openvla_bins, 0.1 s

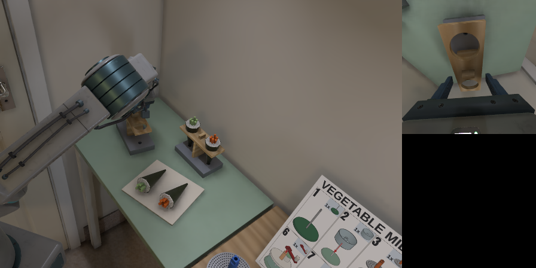R -239 -81 1131, -31 40 86, -88 22 -42, 77. Base. Camera 820, 13 -74 -66

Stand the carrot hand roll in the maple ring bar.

129 125 121 124 135 136 179 128 128 128
